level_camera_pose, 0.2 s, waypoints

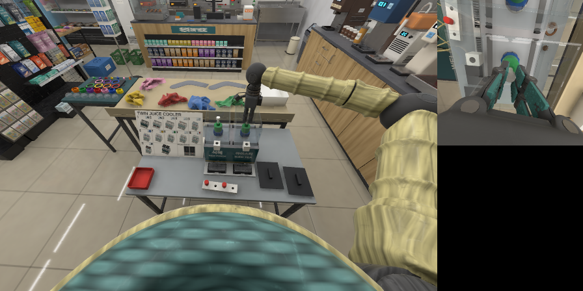R 157 509 614, 0 100 0, 25 0 97, 15. Base. Head 1 50. Camera 819, 0 77 64, 100 0 0
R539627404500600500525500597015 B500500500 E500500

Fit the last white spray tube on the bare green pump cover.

R539627404500600500525500597030
